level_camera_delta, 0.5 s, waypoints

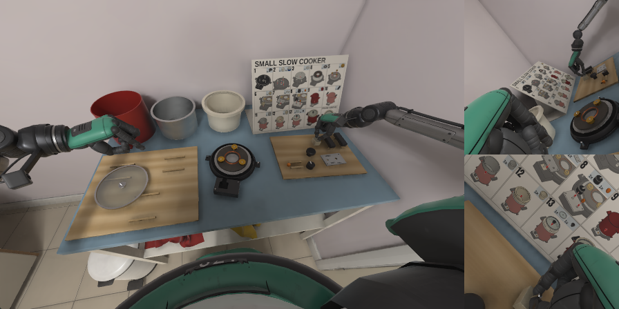R 370 462 462, -1 100 0, -32 0 95, 0, tips 15 38 124, 17 54 125, 6 44 68, -10 40 60, -21 40 54. L -251 324 280, 50 82 27, -73 57 -38, 0, tips 21 -44 80, 18 -48 124, 6 -43 74, -10 -40 66, -22 -39 60. Base. Head -9 48. Camera 512, 1 79 62, 100 -1 0

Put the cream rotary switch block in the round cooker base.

R448463470503480499500t501510497i502490496m500500495r500501497l500501498 L500500500t500500500i500500500m501500500r500500500l500500500 B500500500
